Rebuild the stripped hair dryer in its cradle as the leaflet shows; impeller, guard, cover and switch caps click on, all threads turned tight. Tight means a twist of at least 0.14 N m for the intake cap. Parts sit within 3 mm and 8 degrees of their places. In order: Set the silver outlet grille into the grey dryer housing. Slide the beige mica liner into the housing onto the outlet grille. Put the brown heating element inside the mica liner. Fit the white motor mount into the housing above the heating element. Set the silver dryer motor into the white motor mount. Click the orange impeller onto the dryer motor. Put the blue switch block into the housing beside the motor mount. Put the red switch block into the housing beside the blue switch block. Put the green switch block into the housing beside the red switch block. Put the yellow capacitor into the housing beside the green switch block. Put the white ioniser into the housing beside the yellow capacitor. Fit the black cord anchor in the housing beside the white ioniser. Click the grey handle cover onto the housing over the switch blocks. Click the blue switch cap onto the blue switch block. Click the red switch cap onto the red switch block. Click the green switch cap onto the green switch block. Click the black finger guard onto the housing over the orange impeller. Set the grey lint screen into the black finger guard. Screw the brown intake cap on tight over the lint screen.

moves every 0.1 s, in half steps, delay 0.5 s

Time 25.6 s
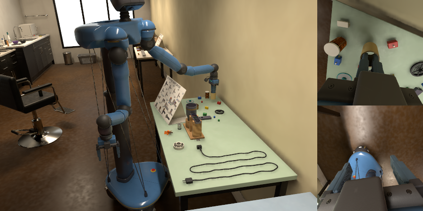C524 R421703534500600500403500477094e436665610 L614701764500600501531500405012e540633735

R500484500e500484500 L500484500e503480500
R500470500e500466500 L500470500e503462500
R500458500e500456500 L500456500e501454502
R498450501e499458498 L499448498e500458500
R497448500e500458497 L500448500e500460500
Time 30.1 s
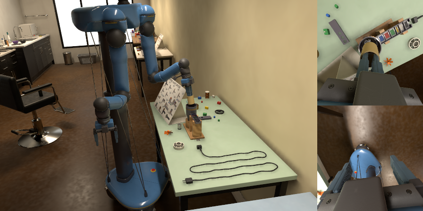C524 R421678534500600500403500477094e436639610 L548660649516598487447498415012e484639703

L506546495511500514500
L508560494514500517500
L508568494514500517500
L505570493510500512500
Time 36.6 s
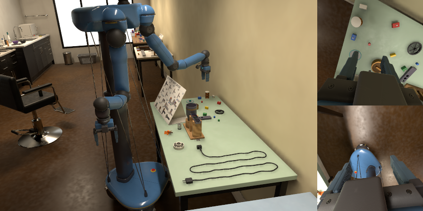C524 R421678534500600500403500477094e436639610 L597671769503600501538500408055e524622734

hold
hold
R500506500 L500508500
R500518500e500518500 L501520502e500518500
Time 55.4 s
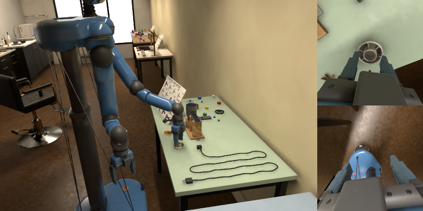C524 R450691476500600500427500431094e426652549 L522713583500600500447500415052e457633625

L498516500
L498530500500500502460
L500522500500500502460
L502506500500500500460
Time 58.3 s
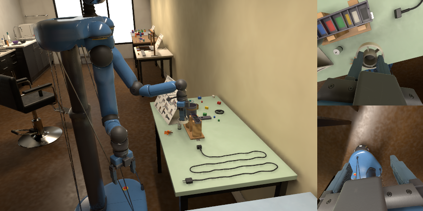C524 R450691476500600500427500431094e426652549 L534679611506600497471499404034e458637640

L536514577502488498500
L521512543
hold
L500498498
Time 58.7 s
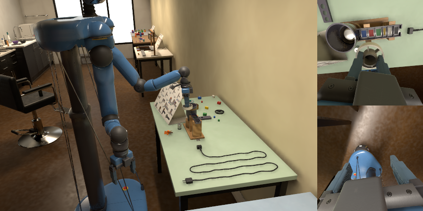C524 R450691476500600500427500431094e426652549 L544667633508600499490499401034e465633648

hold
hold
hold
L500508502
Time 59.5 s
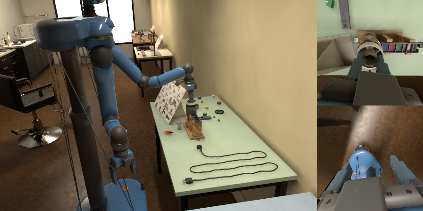C524 R450691476500600500427500431094e426652549 L550668646509600500496500400034e468632652

L494502501
L494502501
hold
L498502500
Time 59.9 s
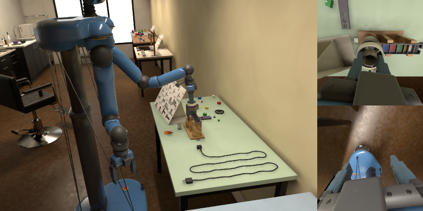C524 R450691476500600500427500431094e426652549 L551671647509600500496500400034e468632652

L500504500498500502500
L500508500499500506500
L502506500501500508500
hold
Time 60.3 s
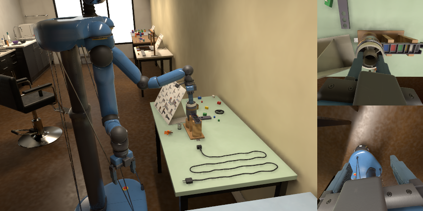C524 R450691476500600500427500431094e426652549 L550672647509600500496500400034e467633652

L500500500
hold
hold
hold
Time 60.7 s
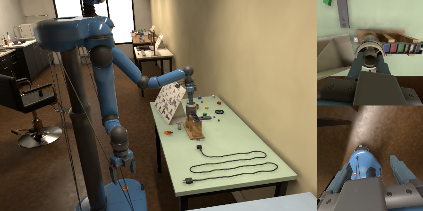C524 R450691476500600500427500431094e426652549 L550673647506600499496500400034e468631652

hold
L502506500501500506500
L504514499500500510500
L504526499499500508500
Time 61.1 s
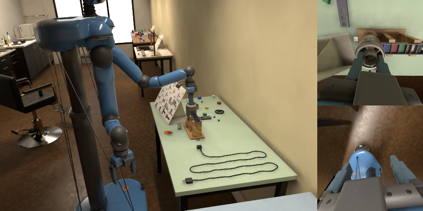C524 R450691476500600500427500431094e426652549 L550673647505600500496500400034e469631652

L502534500
L500538500
L498536500
L498522500
hold
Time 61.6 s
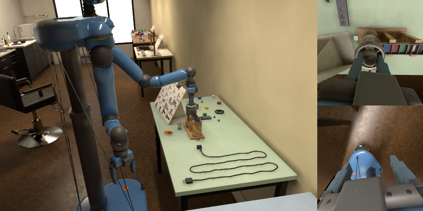C524 R450691476500600500427500431094e426652549 L550675647501600500496500400034e471629652

hold
L500498500500500500510
L500500500500500500506
hold
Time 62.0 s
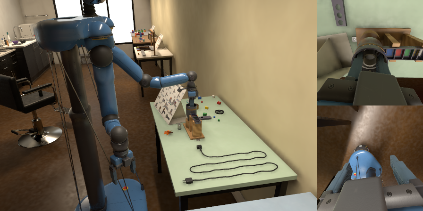C524 R450691476500600500427500431094e426652549 L550684647500600500496500400034e471629652

L500498500
hold
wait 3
L500470500
L496444501500500500506
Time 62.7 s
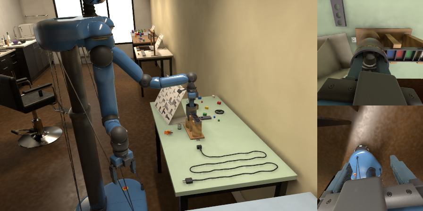C524 R450691476500600500427500431094e426652549 L550684647500600500496500400036e471629652

L480444503501502496500
L458460506501506492500
L430486507500514488500
L412516504500520484500
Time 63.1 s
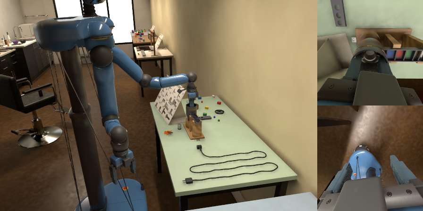C524 R450691476500600500427500431094e426652549 L550683647500600500496500400040e471629652

L424558495500524484500
L447592486502526486500
L471612482504526497500
L487616484504524510500
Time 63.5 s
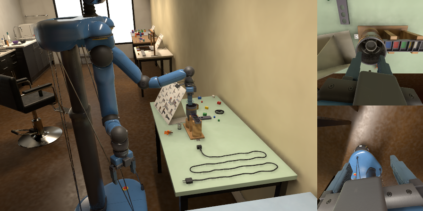C524 R451691476500600500427500431094e426652549 L545672647505600500493500400046e461636653

L496602488503518520500
L495578495504512524500
L496540499502506516500
hold
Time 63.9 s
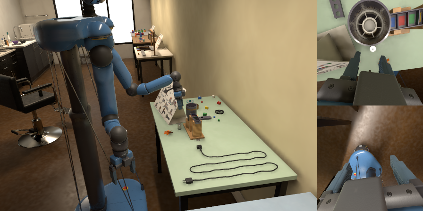C524 R450691476500600500427500431094e426652549 L531684646516599499477502403046e444645653

L498498500
hold
L500502500
L500516500
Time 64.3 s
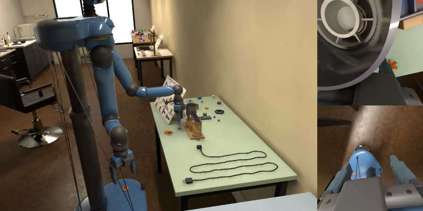C524 R451691476500600500427500431094e426652549 L529706644503600500463501407046e448644652

L500532500
L500534500
L500528500
L500516500
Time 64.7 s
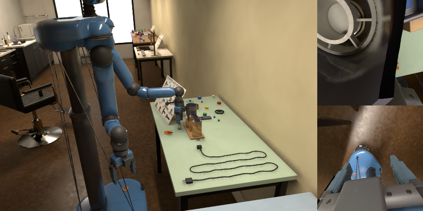C524 R450691476500600500427500431094e426652549 L528708644500600500463500407046e449643652

hold
hold
L498498500500500500460
L498500500500500500460
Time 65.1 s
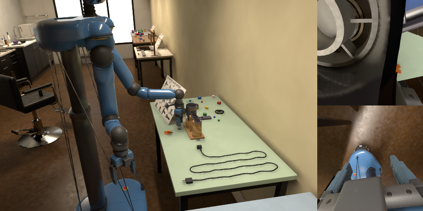C524 R450691476500600500427500431094e426652549 L528714644500600500463500407046e450643652

L500500500500500500460
hold
hold
L500500500500500500465
hold
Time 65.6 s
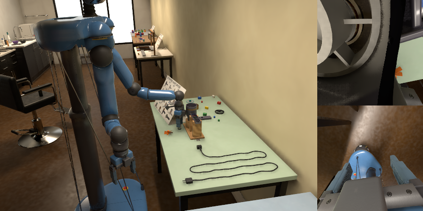C524 R450691476500600500427500431094e426652549 L528715644500600500463500407046e450643652

hold
L500494500
L500470500
L498450500
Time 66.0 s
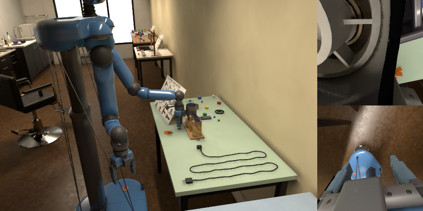C524 R450691476500600500427500431094e426652549 L528715644500600500463500407027e450643652

L498462500
L500486500
hold
hold
L502472498498498490500
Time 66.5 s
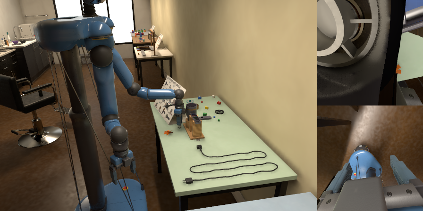C524 R450691476500600500427500431094e426652549 L528711644501600500463500407027e449643652

L502440498497494480500
L499412496497488478500
L497394496495482483500
L502388498496480488500
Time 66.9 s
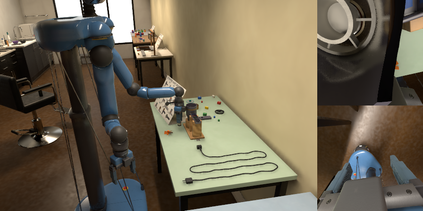C524 R450691476500600500427500431094e426652549 L528708644500600500463500407027e449643652

L510390498495480493500
L528396500495480497500
L545410505496478501500
L569444514497480509500
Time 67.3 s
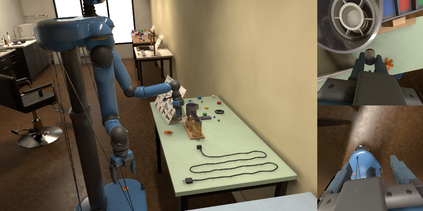C524 R450691476500600500427500431094e426652549 L529693643514599499469503405027e443646653

L584478517501484518500
L575500515502488526500
L554510512502492526500
L527508506500496516500
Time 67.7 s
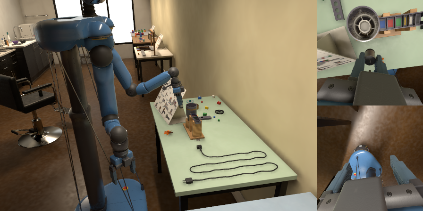C524 R450691476500600500427500431094e426652549 L534667643519598498487500401027e451643652

hold
hold
hold
L498500500
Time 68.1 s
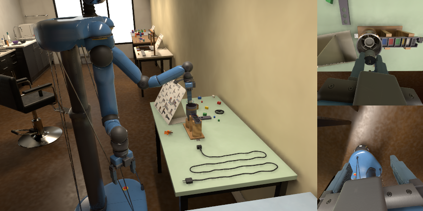C524 R451691476500600500427500431094e426652549 L550666646501600500497500400027e472628652

hold
hold
L500502500
hold
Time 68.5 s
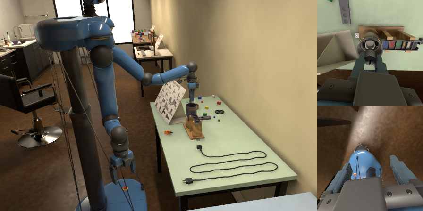C524 R450691476500600500427500431094e426652549 L550666647499600500497500400027e473627652

hold
hold
hold
L500528500
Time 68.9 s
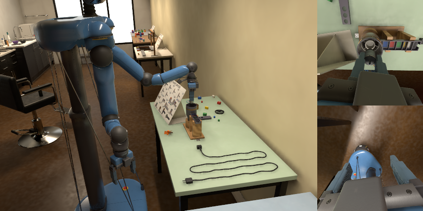C524 R451691476500600500427500431094e426652549 L550666647499600500497500400027e473627652

L500556500
L500558500
L500544500
L500532500
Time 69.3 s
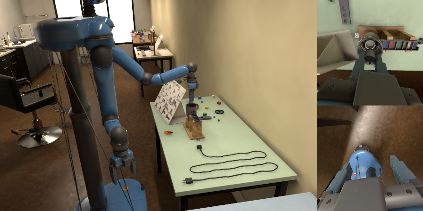C524 R450691476500600500427500431094e426652549 L550667647499600500497500400027e473627652

L500522500
L500520500
L498522500
L498524500
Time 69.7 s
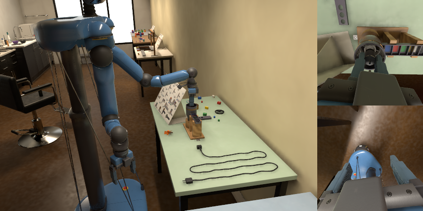C524 R450691476500600500427500431094e426652549 L550677647499600500497500400027e472628652

L500522500
L500514500
hold
hold
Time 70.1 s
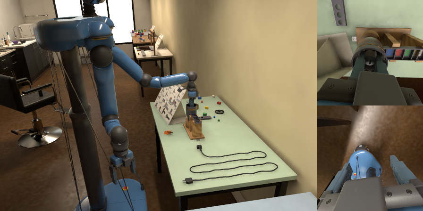C524 R450691476500600500427500431094e426652549 L550684647499600500497500400027e471629652

L498502500500500502510
L498502500500500502505
hold
hold
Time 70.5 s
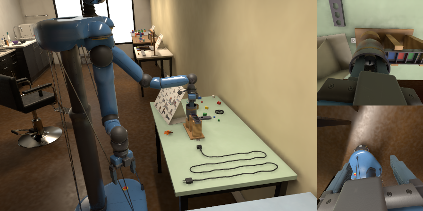C524 R450691476500600500427500431094e426652549 L550687647499600500497500400027e471629652

hold
hold
hold
hold
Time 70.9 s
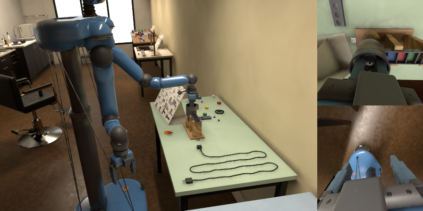C524 R450691476500600500427500431094e426652549 L550687647499600500497500400036e471629652

hold
hold
L500498500
hold
L500498500
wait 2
L500464500
L498432498500500498503
L485428496499502492500
